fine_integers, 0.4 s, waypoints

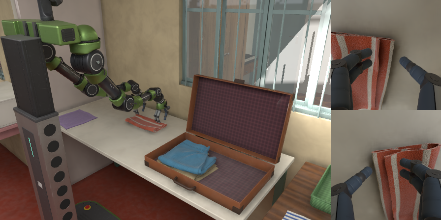R 712 -119 837, -4 0 -100, -100 4 4, 52, tips 0 -35 146, 12 34 147, -12 34 147. L 726 121 838, -4 0 -100, 100 4 -4, 51, tips 0 35 146, 12 -34 147, -12 -33 147. Base. Camera -662 -1357 1699, 69 61 -39, 65 -76 -2
71171,-11872,83731,21564,-22398,-456,5150,0,-3493,14573,1151,3378,14661,-1152,3356,14682,72615,12113,83830,-21609,-22406,412,5134,0,3491,14573,1152,-3361,14692,-1151,-3345,14673,0,0,0

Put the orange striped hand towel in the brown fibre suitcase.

70889,-11850,83931,21541,-22371,-498,5215,0,-3521,14576,1152,3434,14666,-1151,3392,14687,72181,12004,84030,-21566,-22363,483,5189,0,3518,14576,1152,-3397,14697,-1152,-3381,14678,-35,-5,0
